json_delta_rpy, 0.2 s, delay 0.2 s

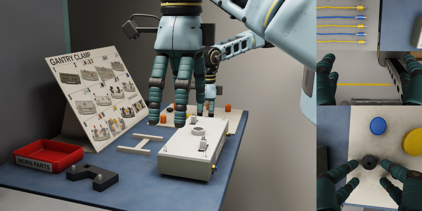R 404 -238 23, 0 0 -100, 17 -98 0, 37, tips 18 -26 131, 19 27 131, -19 27 131, -19 -27 131. L 330 365 238, 0 0 -100, 0 -100 0, 112, tips 19 66 131, 19 -66 131, -19 -66 131, -19 66 131. Base. Camera 200 834 370, 32 -91 -26, -94 -33 0

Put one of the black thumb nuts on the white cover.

{"right": {"grip": 0.20, "thumb": {"thumb_x": 0.0, "thumb_y": 1.7, "thumb_z": 0.0}, "index": {"index_x": 0.0, "index_y": -1.9, "index_z": 0.0}, "middle": {"middle_x": 0.0, "middle_y": -1.9, "middle_z": 0.0}, "ring": {"ring_x": 0.0, "ring_y": 1.9, "ring_z": 0.0}}}
